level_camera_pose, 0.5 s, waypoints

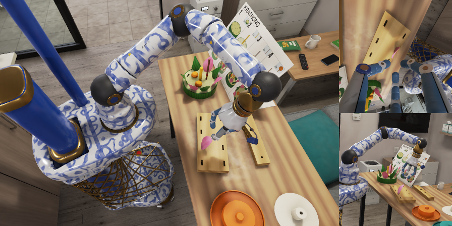R 137 634 331, -31 95 3, -95 -31 2, 27, tips 0 -22 147, 18 11 146, -19 11 147. Base. Camera 795, -4 84 54, 100 4 0
R534658333469595503405469502027t500500500i500500500m500500500 B500500500

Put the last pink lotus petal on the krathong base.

R533670332465594501407465506027
